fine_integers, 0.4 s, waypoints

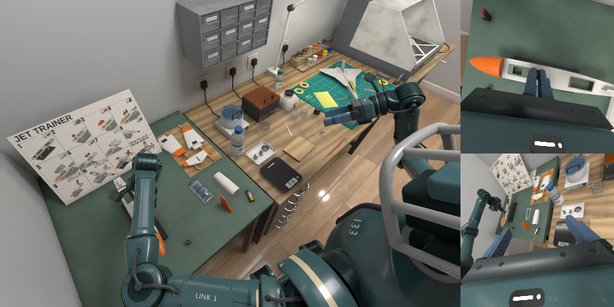R 429 -145 1109, 49 70 -53, 56 -71 -43, 110. L 469 517 896, -18 41 -89, 96 27 -7, 6. Base. Camera 91 378 1582, 55 -28 -78, -42 -91 2
42903,-14547,110887,-22329,-4936,-9339,11000,46904,51661,89588,-16615,-21476,-3114,580,0,0,0

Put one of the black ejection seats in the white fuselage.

42946,-14499,110864,-22338,-4936,-9332,11000,47143,52107,89276,-16616,-21475,-3112,9,1,2,0
